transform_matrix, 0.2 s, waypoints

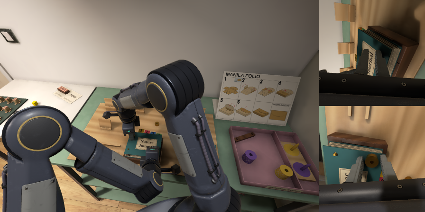R 477 -83 101, 0 0 -100, 95 -31 0, 33. L 353 -147 106, 73 -38 -57, -51 26 -82, 12. Base. Camera 46 -33 713, 64 -29 -71, -41 -91 0
right matrix: 0.305 0.952 -0.001 0.477 0.952 -0.305 -0.004 -0.083 -0.004 0.001 -1.000 0.101; gripper: 0.033
left matrix: -0.459 -0.509 0.728 0.353 -0.888 0.260 -0.379 -0.147 0.004 -0.821 -0.571 0.106; gripper: 0.012
base: 0.000 0.000 0.000

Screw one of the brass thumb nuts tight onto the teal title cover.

right matrix: -0.178 0.984 0.000 0.477 0.984 0.178 -0.004 -0.083 -0.004 0.000 -1.000 0.101
left matrix: -0.448 -0.529 0.721 0.352 -0.894 0.254 -0.369 -0.147 0.012 -0.810 -0.587 0.102; gripper: 0.013
